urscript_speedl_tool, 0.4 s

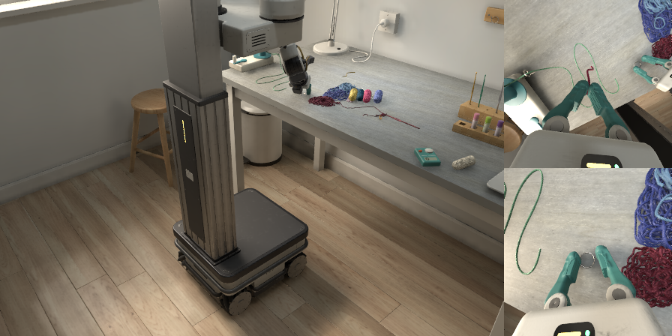R 179 688 1608, 26 74 62, 92 0 -39, 23. L 113 541 1781, 34 94 -1, -4 0 -100, 0. Camera 1456, -1 54 84, 100 3 0

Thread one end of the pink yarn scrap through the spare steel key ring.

speedl(in_tool([-0.003, -0.001, 0.003, 0.00, 0.00, 0.00]), a=5) # right
rq_move(173) # right
speedl(in_tool([0.000, 0.000, 0.000, 0.00, 0.00, 0.00]), a=5) # left
rq_move(255) # left
